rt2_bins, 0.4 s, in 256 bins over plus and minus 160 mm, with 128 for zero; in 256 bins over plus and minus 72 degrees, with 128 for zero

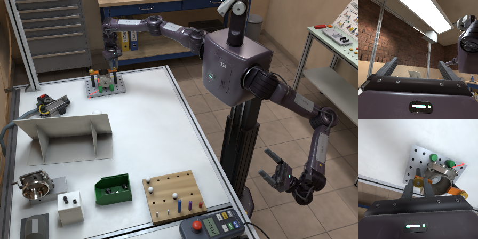R 321 -739 146, 0 0 -100, 99 11 0, 25. L 250 443 319, 45 -69 57, -84 -55 0, 110. Base. Camera 1052 953 1282, -45 -61 -65, -82 57 3

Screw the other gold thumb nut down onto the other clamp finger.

0 128 129 128 128 128 128 169 128 128 128 128 128 128 0 128 128 128
